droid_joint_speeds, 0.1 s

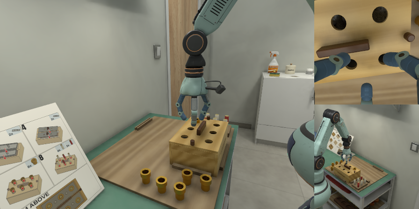R joints -31 23 119 -4 34 -32, 360 218 163, 1 0 -100, 40 92 1, 53, tips 0 -34 147, 30 17 146, -30 17 147. Torso joints 314. Base. Camera 42 701 399, 68 -66 -30, -71 -71 -5

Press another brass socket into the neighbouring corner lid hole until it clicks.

[-0.55, 0.17, -0.14, -0.09, 0.04, 0.63, 0.63, 0.000, 0.000, 0.000, 0.000, 0.000, 0.000, 0.000, 0.000, 0.000, 0.000, 0.000, 0.000, 0.00]
